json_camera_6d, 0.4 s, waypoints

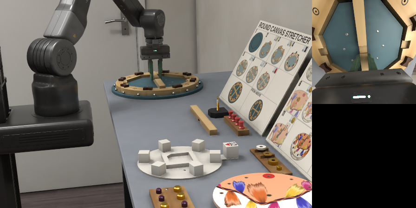R 0 -107 2037, 4 96 27, -99 8 -13, 21. Base. Camera 488, -5 -96 -27
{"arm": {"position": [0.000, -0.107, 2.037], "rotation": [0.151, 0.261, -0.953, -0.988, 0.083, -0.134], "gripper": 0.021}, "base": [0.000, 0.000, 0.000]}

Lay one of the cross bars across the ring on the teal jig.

{"arm": {"position": [-0.001, -0.104, 2.038], "rotation": [0.151, 0.261, -0.953, -0.988, 0.083, -0.134], "gripper": 0.036}, "base": [0.000, 0.000, 0.000]}
